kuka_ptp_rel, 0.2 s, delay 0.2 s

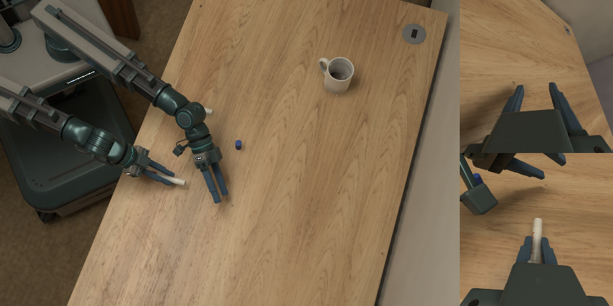R joints -37 32 65 12 -44 -14, 564 259 33, 49 54 -68, 73 -68 -2, 16. L joints 26 21 62 38 -42 9, 686 368 69, 85 -5 -53, 40 -58 70, 44. Torso joints 436. Camera 1171 187 1807, -32 14 -94, 44 90 -2

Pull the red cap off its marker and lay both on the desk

R: PTP_REL {A1 3.70, A2 19.3, A3 18.9, A4 5.65, A5 -2.83, A6 -1.37}
R: GRIP(0.0)
L: PTP_REL {A1 -2.08, A2 -3.5, A3 -3.8, A4 -3.62, A5 -0.71, A6 4.10}
